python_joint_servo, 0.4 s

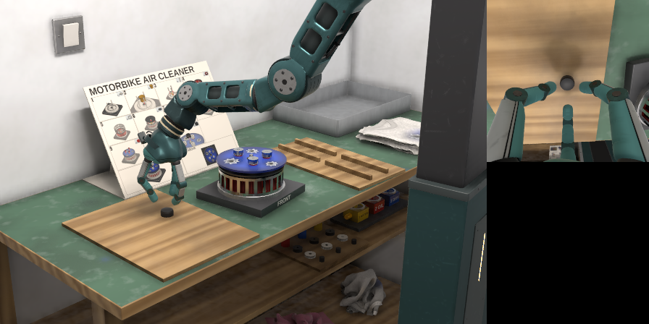R joints -6 22 58 33 -53 124, 537 94 862, 0 0 -100, -66 -75 0, 44, tips 0 -30 153, 26 15 152, -26 15 153. Torso joints 841. Base. Camera -542 1244 1541, 56 -75 -36, -80 -60 0
arm.servo_j([-0.102, 0.390, 1.005, 0.570, -0.932, 2.161])
arm.gripper.move(0.044)
arm.move_thumb(0.000, -0.030, 0.153)
arm.move_index(0.026, 0.015, 0.152)
arm.move_middle(-0.026, 0.015, 0.153)
torso.move(0.841)
base.move(0.000, 0.000, 0.000)

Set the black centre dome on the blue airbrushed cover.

arm.servo_j([-0.102, 0.396, 0.970, 0.585, -0.904, 2.138])
arm.move_index(0.026, 0.015, 0.153)
